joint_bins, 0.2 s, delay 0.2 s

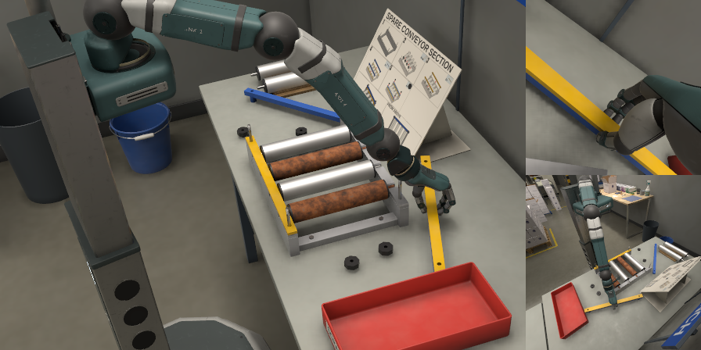R joints 32 97 52 -6 0, 630 -332 47, 0 0 -100, 85 -53 0, 20, tips 16 29 124, 24 64 125, 6 64 125. Torso joints 936. Base. Camera -205 -1425 1220, 28 75 -60, 89 -44 -12

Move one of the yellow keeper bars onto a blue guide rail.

128 128 128 128 128 93 128 126 128 128 131 128 128 131 128 128 128 128 128
